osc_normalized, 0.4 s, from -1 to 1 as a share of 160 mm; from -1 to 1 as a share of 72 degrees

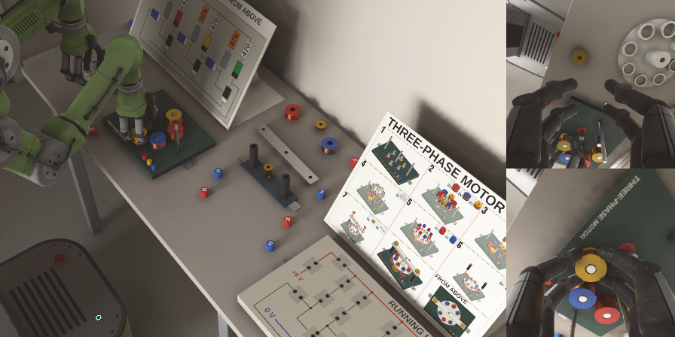R 403 -60 819, 0 0 -100, 70 71 0, 16, tips 19 -15 146, 18 17 146, -18 17 145, -18 -16 146. L 374 135 890, 0 0 -100, 89 46 0, 32, tips 19 24 146, 18 -24 146, -18 -25 146, -18 25 147. Base. Camera -66 -1147 2005, 40 52 -75, 80 -60 0

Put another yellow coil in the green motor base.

[0.000, 0.000, 0.000, 0.000, 0.000, 0.000, 0.67, 0.004, -0.059, 0.016, 0.000, 0.085, 0.028, 0.000, 0.079, 0.022, 0.000, -0.085, 0.028, 0.000, 0.000, 0.000, 0.000, 0.000, 0.000, 0.48, 0.000, 0.000, 0.000, 0.000, 0.000, 0.000, 0.000, 0.000, 0.000, 0.000, 0.000, 0.000, 0.000, 0.000, 0.000]
